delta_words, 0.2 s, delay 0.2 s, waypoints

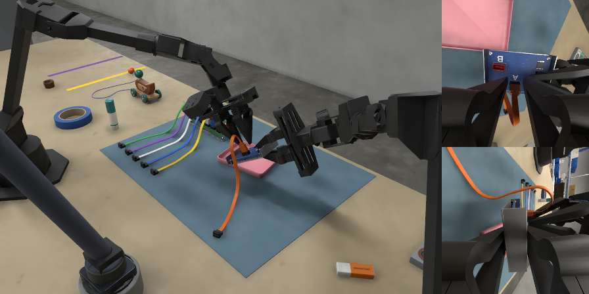R 74 447 692, -72 51 47, -39 -86 33, 17. L 36 435 710, 40 86 -32, 74 -51 -44, 21. Camera 1350, -2 53 84, 100 3 0

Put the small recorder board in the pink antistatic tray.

R right 1 down 1 tipaway 0 close 11 L left 15 down 13 away 18 tipleft 1
